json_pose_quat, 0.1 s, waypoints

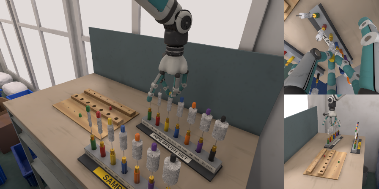R 713 -57 220, 1 -2 -100, 19 -98 2, 7, tips 0 -10 145, 89 -29 145, 8 10 146, -7 10 146, -89 -29 145. Base. Camera 288 -454 517, 52 71 -47, 81 -58 2
{"arm": {"position": [0.713, -0.057, 0.220], "rotation": [0.009, 0.995, 0.095, 0.004], "gripper": 0.007, "thumb": [0.000, -0.010, 0.145], "index": [0.089, -0.029, 0.145], "middle": [0.008, 0.010, 0.146], "ring": [-0.007, 0.010, 0.146], "little": [-0.089, -0.029, 0.145]}, "base": [0.000, 0.000, 0.000]}

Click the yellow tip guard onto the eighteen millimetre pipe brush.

{"arm": {"position": [0.712, -0.057, 0.218], "rotation": [0.009, 0.995, 0.095, 0.002], "gripper": 0.010, "thumb": [0.000, -0.011, 0.144], "little": [-0.090, -0.030, 0.144]}}
